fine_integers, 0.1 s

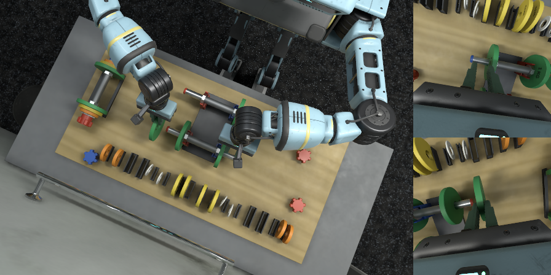R 569 -189 150, 31 0 -95, 0 -100 0, 13. L 567 75 165, 30 -1 -95, -1 -100 0, 23. Base. Camera 664 36 1160, -10 -5 -99, -40 92 -1
56864,-18901,14953,31005,-66,4904,1272,56741,7485,16471,31000,-98,4778,2272,0,0,0

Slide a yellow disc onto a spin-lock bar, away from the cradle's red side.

51593,-18663,14598,30987,-70,5101,0,61917,8349,15760,31076,-119,4674,2272,-9,5,-2
